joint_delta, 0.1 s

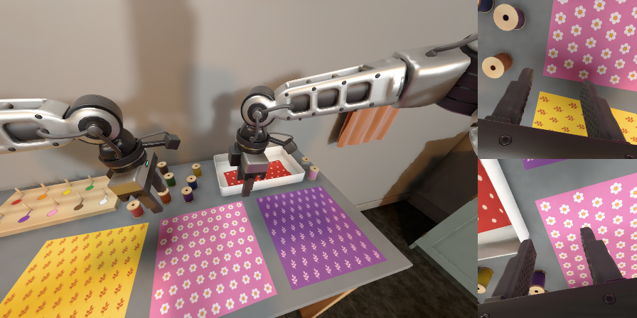R joints 114 28 -112 106 -72 68 -24, 418 -63 120, 5 12 -99, -99 -9 -6, 47. L joints 109 47 -105 117 -81 75 -18, 401 145 121, 8 -12 -99, -99 -8 -7, 49. Torso joints 336. Base. Camera 126 -12 424, 79 -11 -60, -14 -99 0

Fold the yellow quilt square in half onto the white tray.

R502449514515499488566500 L508580497549499518467497 B500500500
